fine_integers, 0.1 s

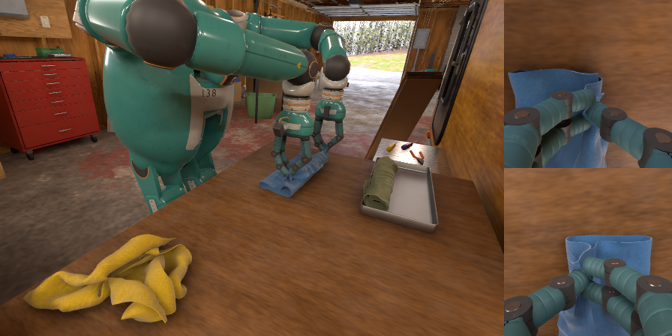R 418 -70 864, -1 0 -100, -100 1 1, 0, tips 0 -7 145, 12 3 146, -12 1 146. L 430 177 855, 1 0 -100, 100 -1 1, 0, tips 0 7 145, 12 -2 145, -12 -4 146. Base. Camera 653 -637 1138, -47 78 -41, 85 53 3
41829,-7000,86449,22061,-22255,-116,0,0,-743,14474,1152,305,14581,-1152,77,14585,42968,17664,85505,22254,22131,64,0,0,723,14465,1152,-187,14506,-1151,-377,14631,0,0,0

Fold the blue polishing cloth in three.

40651,-6991,85444,22048,-22246,-136,3,0,1954,12778,1151,-1740,13386,-1152,-2057,13300,42150,17749,84844,22269,22135,45,0,0,-2002,12794,1151,1699,13451,-1151,1909,13347,0,3,0
